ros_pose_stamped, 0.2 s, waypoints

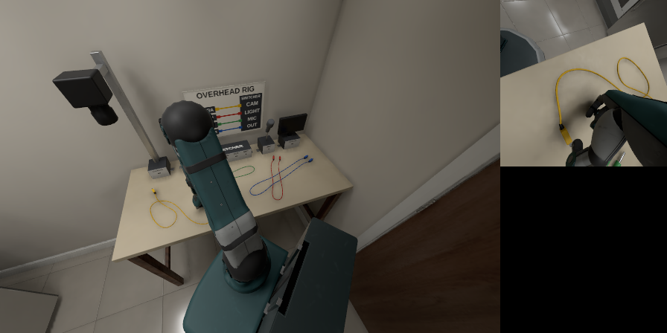R 395 -184 888, -11 -61 -79, 47 66 -58, 30, tips 16 16 107, 16 78 107, 7 44 73. Base. Head -59 47. Camera -18 105 1629, 36 -59 -73, -86 -52 0
pose: {position: {x: 0.3948, y: -0.1845, z: 0.8877}, orientation: {x: 0.250, y: 0.911, z: -0.326, w: 0.029}}
gripper: {position: 0.0298}
thumb: {thumb_x: 0.0159, thumb_y: 0.0159, thumb_z: 0.1072}
index: {index_x: 0.0161, index_y: 0.0778, index_z: 0.1075}
middle: {middle_x: 0.0065, middle_y: 0.0437, middle_z: 0.0735}
base: {forward: 0.0000, left: 0.0000, turn_left: 0.000}
head: {pan: -1.027, tilt: 0.814}

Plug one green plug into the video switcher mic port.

pose: {position: {x: 0.3947, y: -0.1845, z: 0.8886}, orientation: {x: 0.250, y: 0.911, z: -0.326, w: 0.029}}
gripper: {position: 0.0282}
thumb: {thumb_x: 0.0161, thumb_y: 0.0177, thumb_z: 0.1066}
index: {index_x: 0.0161, index_y: 0.0754, index_z: 0.1074}
middle: {middle_x: 0.0066, middle_y: 0.0436, middle_z: 0.0742}
